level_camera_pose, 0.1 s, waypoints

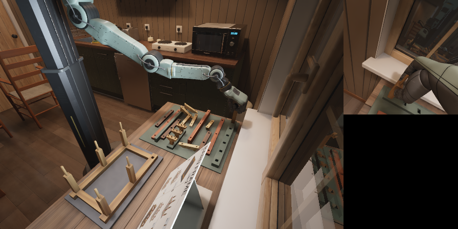R 365 525 784, 12 98 14, 86 -3 -50, 7, tips 19 36 149, 21 72 151, 8 52 89, -13 48 80. Base. Camera 594, -1 57 82, 100 2 0
R591631446512598514586497450007t500500500i500500500m500500500r500500500 B500500500

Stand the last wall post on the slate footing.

R591631446511598514586497450000t501507498i501493497r500499500
